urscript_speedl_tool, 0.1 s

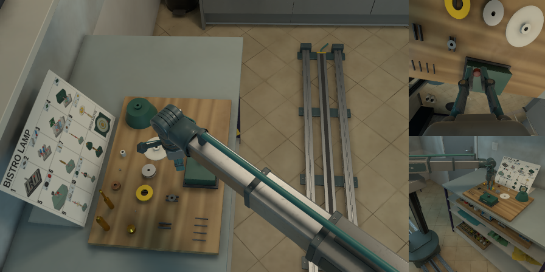R -167 1097 590, -1 100 0, -16 0 99, 15. Base. Camera 1218, -7 85 53, 100 8 0

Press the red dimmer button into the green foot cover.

speedl(in_tool([-0.222, 0.120, 0.004, 0.00, 0.00, 0.00]), a=5)
rq_move(235)
set_base([0.000, 0.000, 0.00])
